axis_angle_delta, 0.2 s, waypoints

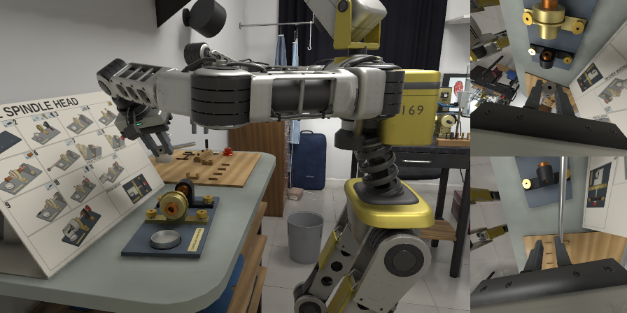R 447 -75 1050, 0 6 -100, 100 7 1, 23. L 497 107 1034, -20 -52 -83, 98 -10 -18, 25. Base. Camera 216 874 1229, 13 -96 -26, -99 -13 -2

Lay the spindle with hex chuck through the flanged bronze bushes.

right position: -3.0 -4.4 0.0; rotation: -0.31 -0.64 0.70 9.2
left position: -0.8 4.9 -0.3; rotation: -0.72 -0.49 0.49 2.6; gripper: 0.1
base: 0.0 0.0 0.0
